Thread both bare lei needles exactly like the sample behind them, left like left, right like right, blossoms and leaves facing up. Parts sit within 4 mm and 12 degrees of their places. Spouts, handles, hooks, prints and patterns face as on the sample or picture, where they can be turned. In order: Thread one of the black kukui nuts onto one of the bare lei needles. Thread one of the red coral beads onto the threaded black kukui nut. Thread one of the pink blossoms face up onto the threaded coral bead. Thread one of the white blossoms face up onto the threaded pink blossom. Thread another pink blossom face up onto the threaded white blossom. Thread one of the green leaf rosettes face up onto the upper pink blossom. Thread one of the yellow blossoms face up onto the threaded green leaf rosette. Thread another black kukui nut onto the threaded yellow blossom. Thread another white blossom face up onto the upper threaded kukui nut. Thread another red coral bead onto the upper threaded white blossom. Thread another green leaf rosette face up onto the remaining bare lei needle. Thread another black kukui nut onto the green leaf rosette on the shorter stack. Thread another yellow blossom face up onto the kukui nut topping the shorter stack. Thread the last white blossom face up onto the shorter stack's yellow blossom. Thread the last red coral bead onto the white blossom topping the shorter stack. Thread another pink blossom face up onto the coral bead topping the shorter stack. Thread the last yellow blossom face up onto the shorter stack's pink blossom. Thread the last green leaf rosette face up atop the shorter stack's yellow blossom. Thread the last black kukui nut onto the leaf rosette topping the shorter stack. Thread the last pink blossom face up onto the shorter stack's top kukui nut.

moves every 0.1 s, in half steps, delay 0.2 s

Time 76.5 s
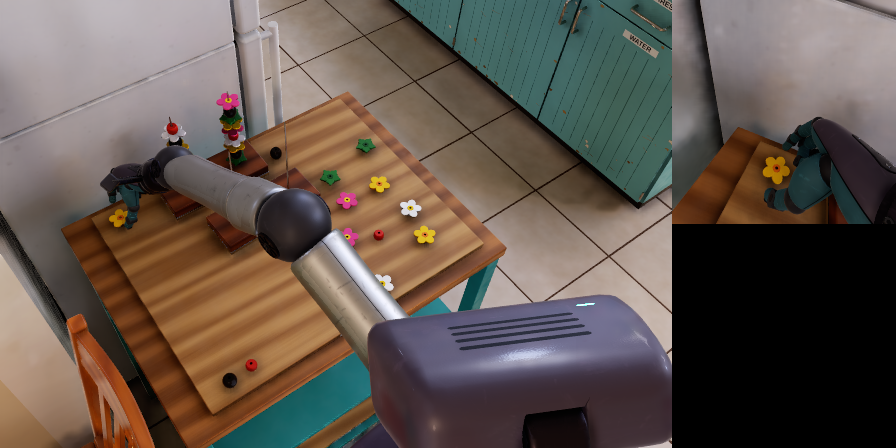C554 R401772457467593481443497582038t515511625i515583626m506543574r490540566l478539559e492689388

hold
hold
hold
R502510499t500504500i500495500
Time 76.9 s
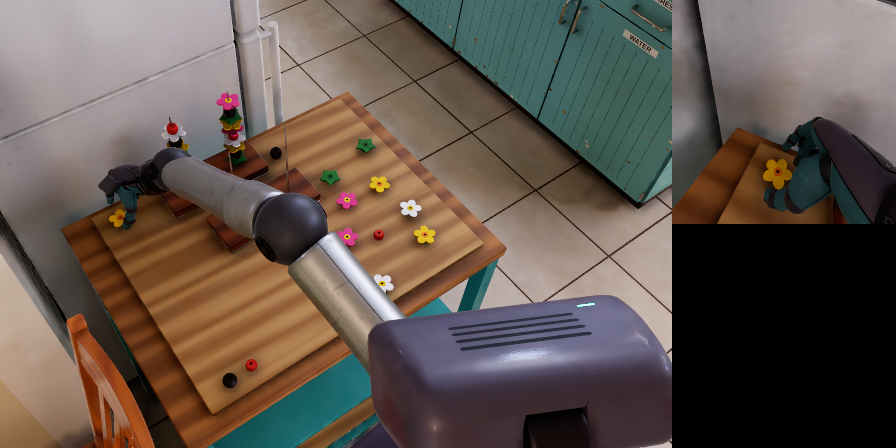C554 R400773458467593481443496582038t515511625i515583626m506543574r490540566l478539559e491690388

R502520499
R503524501t500504500i500495500
R503520501t500504500i500495500
Ri500495500
Rt500504500i500494500
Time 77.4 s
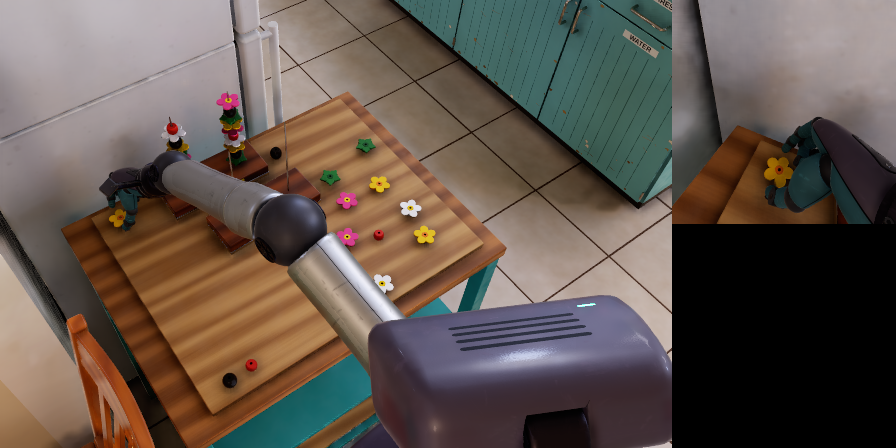C554 R400776458467593481443496582031t515515625i515578626m506543574r490540566l478539559e491692389

Rt500504500i500494500
Rt500505500i500494500
Rt500503499i500496499
Rt500506499i500494499m500500497r500501498l501501498
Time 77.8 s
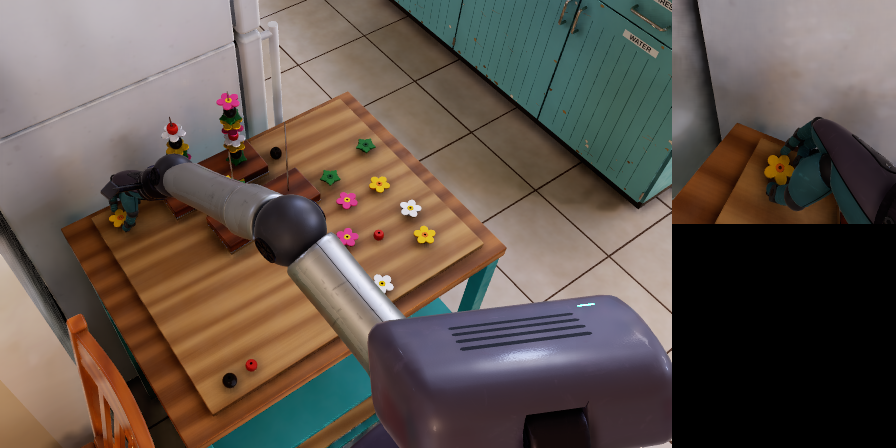C554 R400777458467593481443496582025t515518625i515572626m506543574r490540566l478539559e491693389

Rr500500497
R503498498t500507499i501493499m500500497r500500497l501500497
R509490495m500500497r500500497l500500498
R514480492m500500497l500500498
R525462483500504500500
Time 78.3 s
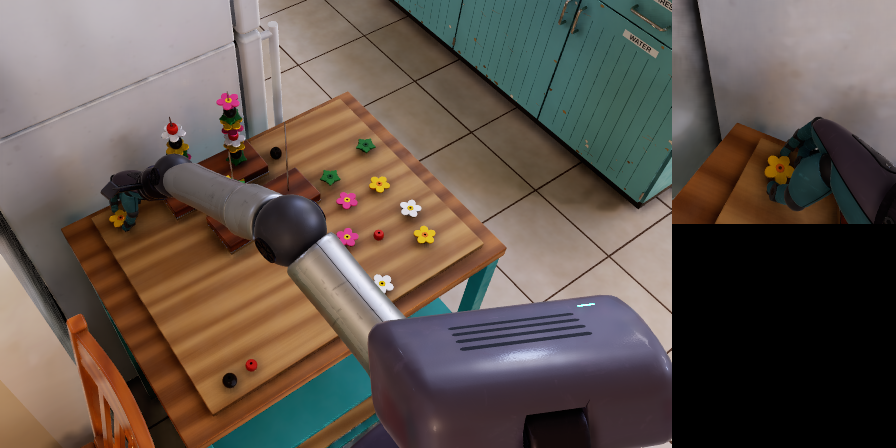C554 R400777458467593481443496582023t515519624i515571626m506543571r490540563l479540557e491692389

R535444474500506500500m500501498r500501498l500501498
R552422463500508500500
R568404454500510500500
R584394453500510500500
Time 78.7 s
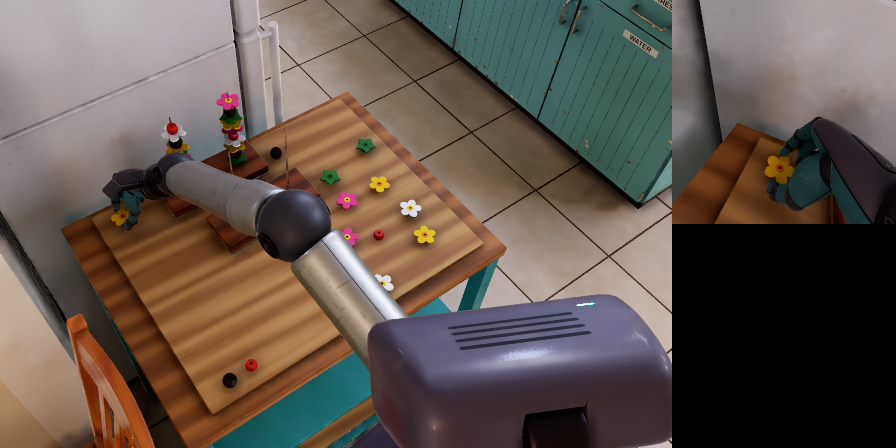C554 R404772455467593482444496583023t515520624i515570626m506544567r490540560l479541554e494683386

R597388459500510500500
R605388476499510498500
R607388495499508498500
R608388511499508498500e567430452
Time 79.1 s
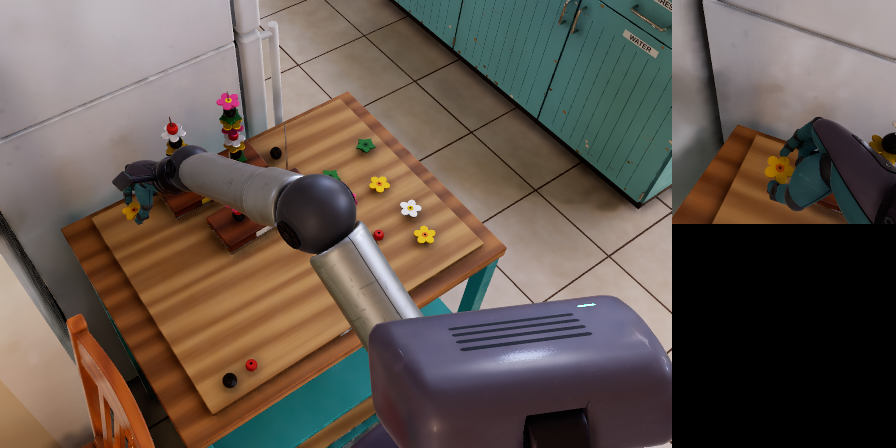C554 R416756448466593484449496586022t515520624i515570626m506544567r490541560l479541554e505664377

R609390520e565440458
R610390522500506500500
R610390522500506500500
R609396520500506500500
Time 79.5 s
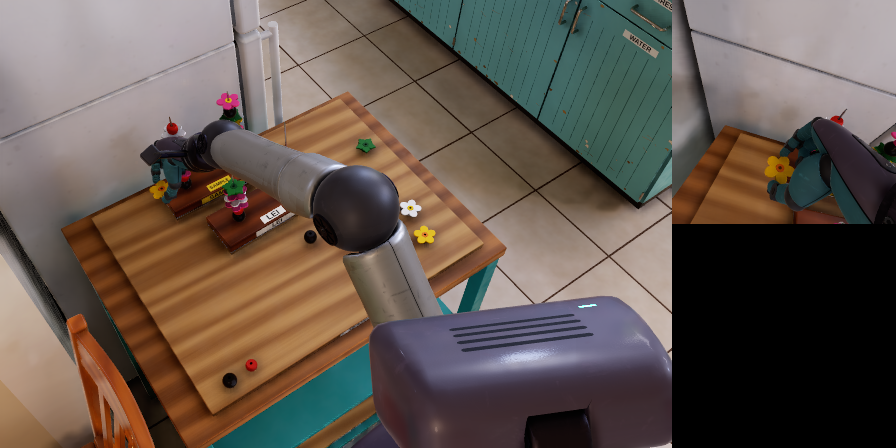C554 R432739450465593486453496588022t515520624i515570626m506544567r490541560l479541554e515654370

R606402520500506500500
R599422517
R588442514500504500500
R568472508
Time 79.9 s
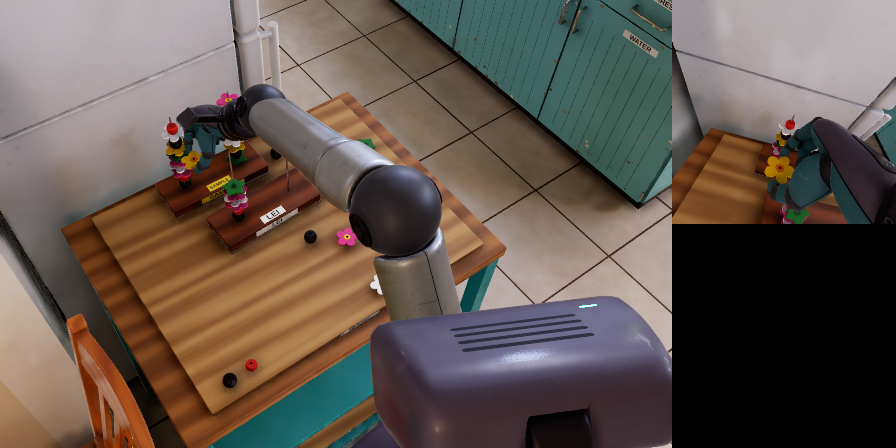C554 R449723453465593487456496590022t515520624i515570626m506544567r490541560l479541554e525647364

R549496503499502498500
R529506501
hold
hold
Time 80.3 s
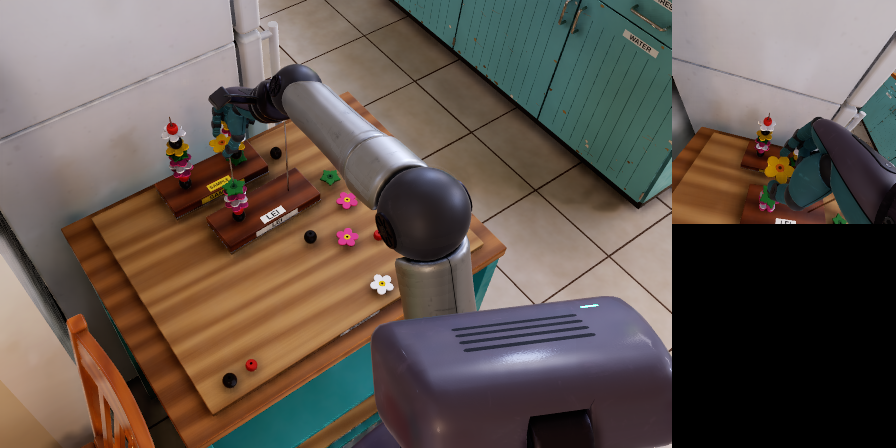C554 R459718455465593487457496590022t515520624i515570626m506544567r490541560l479541554e529645362

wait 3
R503500501
R501502502
R501506502
R502510499
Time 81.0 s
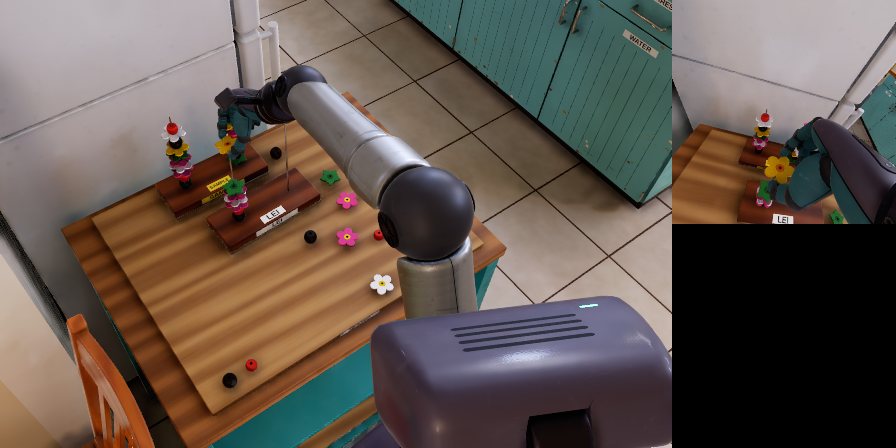C554 R460719455465593487457497590022t515520624i515570626m506544567r490541560l479541554e529646362

R502512499
R503512498
hold
Rt501506500i500495499m500500499r499501499
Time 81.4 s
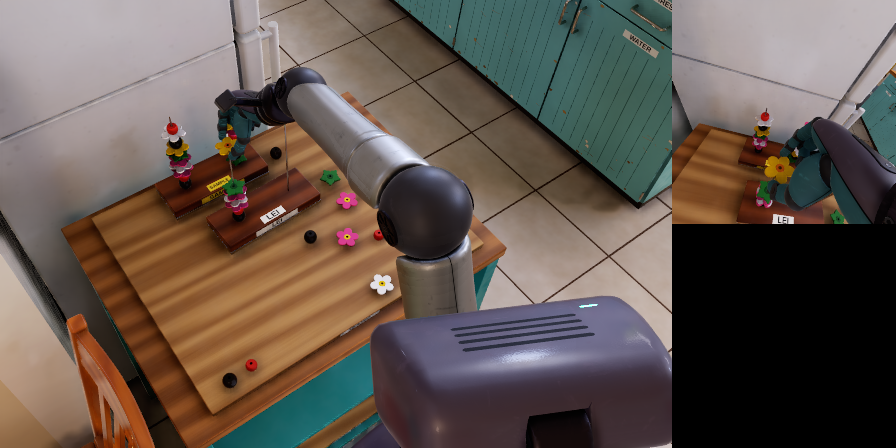C554 R460721455465593487457497590022t515520624i515570626m506544567r490541560l479541554e529646363

R502500499
hold
hold
R502518499
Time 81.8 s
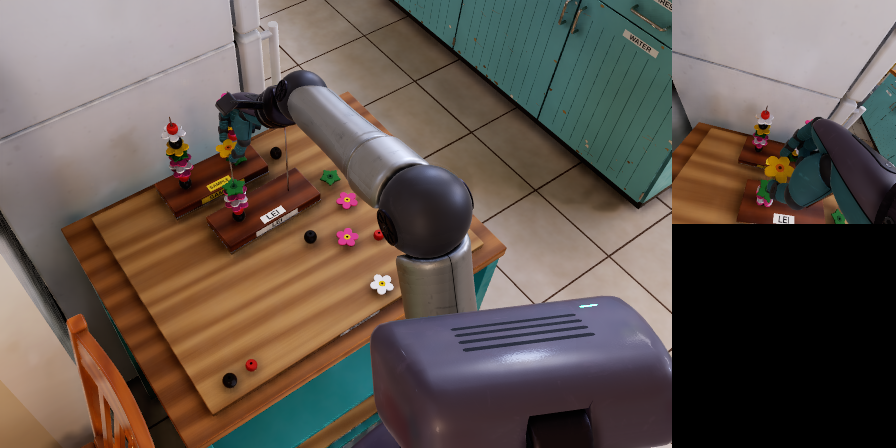C554 R460722455465593487457497590022t516520625i515570625m506544566r490541559l478541554e529646363

R502540499
R502568499
R502584499
R503592498
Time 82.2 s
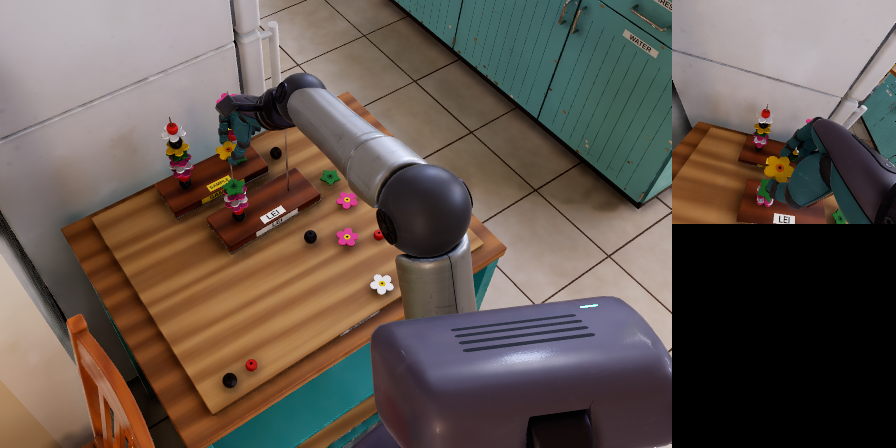C554 R460725455465593487457497590022t516520625i515570625m506544566r490541559l478541554e529647365

R503586498
R503570498
R502550499
R502530499
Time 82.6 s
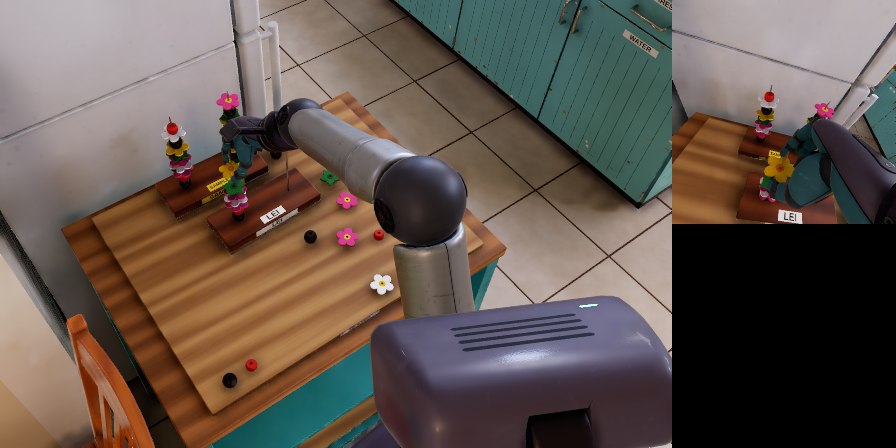C554 R460739455465593487457497590022t516521625i515570625m506544566r490541559l478541554e529649371

hold
hold
R503500498
hold
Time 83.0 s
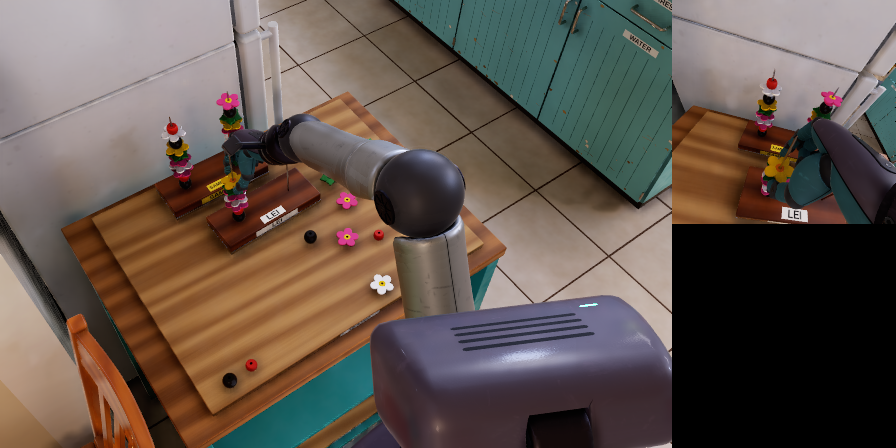C554 R460744455465593487457497590022t516521625i515570625m506544566r490541559l478541554e529651373

hold
Rt500504499i501496499
R502496499t500501500i500499500
R502492499t500499500i500501500
R503484498501496502500t500497500i500503500
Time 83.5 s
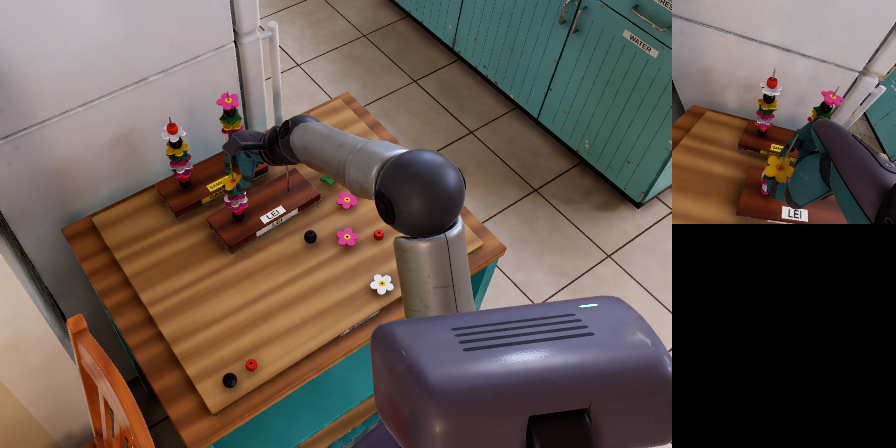C554 R460744455465593487457497590022t516520625i515570625m506544566r490541559l478541554e529651373

R505468497500492500500t500495500i500505500
R509448495500484500500t500492500i500510500m500499504r500500502l500499502
R503416486500476500500t500495500i500508500m500499505r500500503l500499504
R499396472500466500500m500500506r500500504
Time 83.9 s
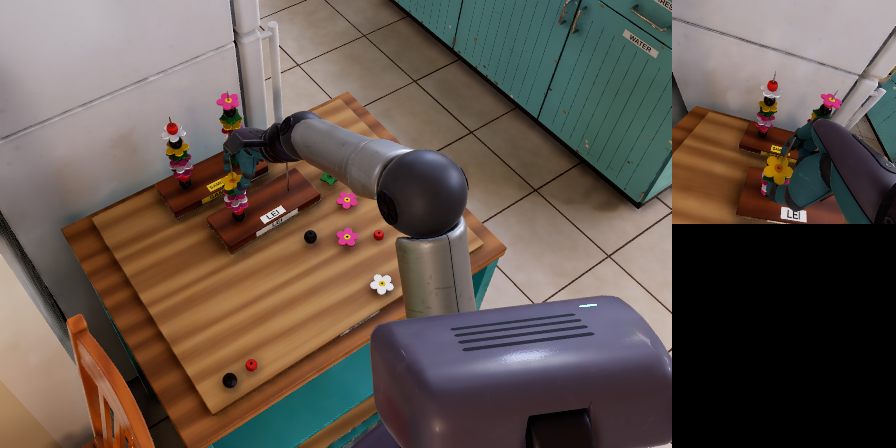C554 R460740455465593486454497589030t515515625i515576626m506544567r490541559l478541554e530650372

R494412436500458500500i500501500m500500504l501499503
R494446403500454500500m500500503r500500502l501499502
R497496377498456501500t500501500r500500502
R502532370498460501500
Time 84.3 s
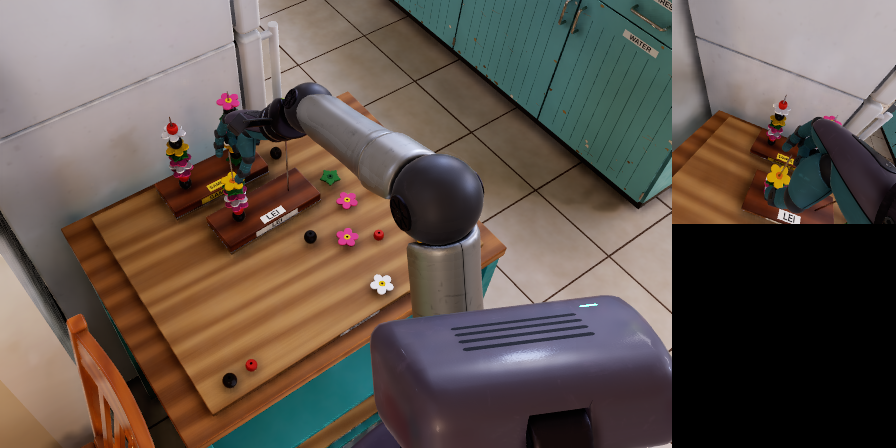C554 R460727447469593480438496578035t515512625i515581626m506543573r490541564l479539559e534646366

R505556370498462501500r500499501
R504566376500462500500r500499501
R506572379500462500500e510496489
R505576382500464500500r500500501
